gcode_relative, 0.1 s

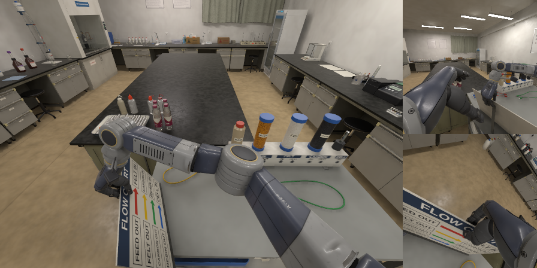R 398 257 239, 7 -25 -97, -26 93 -26, 5, tips 14 28 125, 21 49 125, 5 47 122, -13 48 122, -28 50 109. L 262 442 451, 36 -71 -61, -87 0 -50, 96, tips 15 12 123, 21 -106 124, 4 -106 125, -13 -107 122, -28 -104 102. Base. Head 0 38. Camera 120 3 704, 79 0 -61, 1 -100 0

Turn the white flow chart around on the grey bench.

T1 G91 G1 X0.0 Y0.0 Z0.0 A0.0 B0.0 C0.0 S10.8
T1 M100 (thumb) -0.2 -1.5 -0.9
T1 M100 (index) -0.8 1.6 0.1
T1 M100 (middle) 0.0 1.8 -0.3
T1 M100 (ring) 0.1 1.7 -0.3
T1 M100 (little) 0.0 1.7 -0.1
